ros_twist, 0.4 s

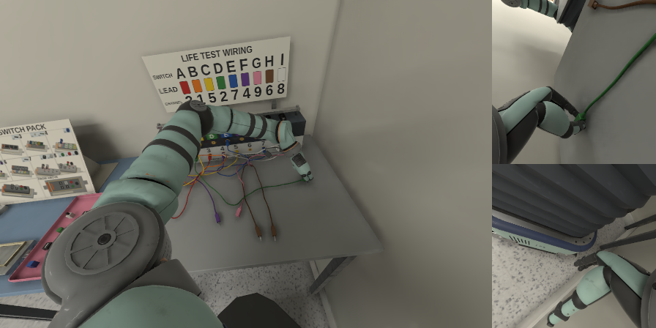R 57 -299 383, -21 -43 -88, 50 72 -47, 81, tips 13 -10 103, 18 89 104, 3 90 105. L 566 190 863, 35 -18 -92, 46 89 0, 1, tips 13 -30 104, 14 -50 105, 6 -37 59. Base. Head 41 37. Camera 139 57 1346, 51 52 -69, 65 -76 -10

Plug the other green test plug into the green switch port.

right_twist: {linear: {x: 0.000, y: 0.000, z: 0.000}, angular: {x: 0.00, y: 0.00, z: 0.00}}
right_gripper: {position: 0.081}
right_thumb: {thumb_x: 0.000, thumb_y: 0.000, thumb_z: 0.000}
right_index: {index_x: 0.000, index_y: 0.000, index_z: 0.000}
right_middle: {middle_x: 0.000, middle_y: 0.000, middle_z: 0.000}
left_twist: {linear: {x: 0.001, y: -0.001, z: 0.009}, angular: {x: 0.00, y: 0.00, z: 0.00}}
left_gripper: {position: 0.000}
left_thumb: {thumb_x: 0.003, thumb_y: -0.014, thumb_z: -0.005}
left_index: {index_x: 0.002, index_y: 0.014, index_z: -0.006}
left_middle: {middle_x: 0.000, middle_y: 0.000, middle_z: -0.007}
cmd_vel: {linear: {x: 0.000, y: 0.000}, angular: {z: 0.000}}
head: {pan: 0.00, tilt: 0.00}
